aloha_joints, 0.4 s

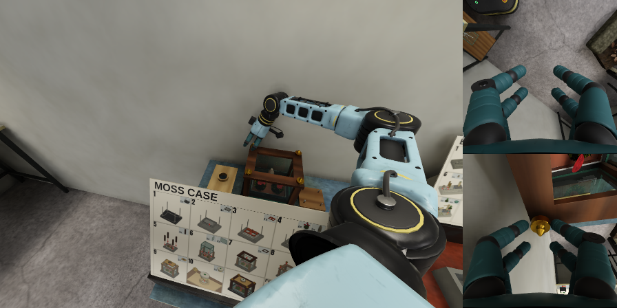R joints 73 81 -82 85 96 -62 -117, 510 -477 209, 31 14 -94, -47 88 -2, 29, tips 18 -22 131, 19 22 131, -19 23 131, -19 -22 131. L joints 123 76 -121 103 -83 89 109, 444 393 297, 1 0 -100, 10 100 0, 36, tips 19 26 131, 19 -26 131, -19 -26 131, -19 26 131. Torso joints 794. Base. Head -39 44. Camera 117 -52 698, 56 -45 -70, -62 -78 0
[2.148, 1.329, -2.117, 1.803, -1.441, 1.550, 1.910, 0.32, 0.019, 0.026, 0.131, 0.019, -0.026, 0.131, -0.019, -0.026, 0.131, -0.019, 0.026, 0.131, 1.280, 1.412, -1.437, 1.486, 1.672, -1.090, -2.035, 0.26, 0.018, -0.022, 0.131, 0.019, 0.022, 0.131, -0.019, 0.023, 0.131, -0.019, -0.022, 0.131, 0.794, 0.000, 0.000, 0.000, -0.675, 0.769]

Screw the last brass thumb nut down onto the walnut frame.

[2.149, 1.330, -2.117, 1.805, -1.442, 1.551, 1.911, 0.32, 0.019, 0.026, 0.131, 0.019, -0.026, 0.131, -0.019, -0.026, 0.131, -0.019, 0.025, 0.131, 1.269, 1.374, -1.412, 1.392, 1.784, -1.163, -2.378, 0.25, 0.019, -0.022, 0.131, 0.019, 0.022, 0.131, -0.019, 0.022, 0.130, -0.019, -0.022, 0.131, 0.794, 0.000, 0.000, 0.000, -0.674, 0.769]
